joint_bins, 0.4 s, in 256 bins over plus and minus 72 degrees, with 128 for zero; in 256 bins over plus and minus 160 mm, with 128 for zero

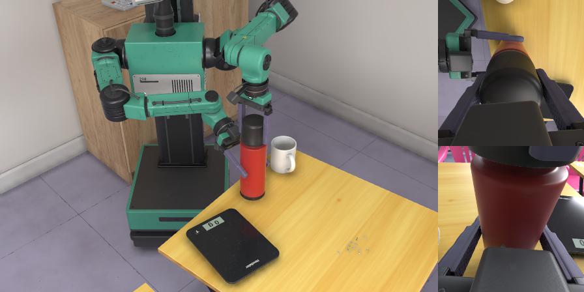R joints 80 -10 -90 86 -165 61 -104, 453 285 105, 74 56 -37, 60 -80 0, 74. L joints -20 137 31 101 134 -85 171, 446 280 221, 0 0 -100, 64 77 0, 73. Torso joints 412. Camera 1541 228 1008, -80 -3 -60, -2 100 -2

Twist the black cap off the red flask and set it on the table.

128 128 128 128 128 128 128 188 128 129 129 125 130 125 129 188 128
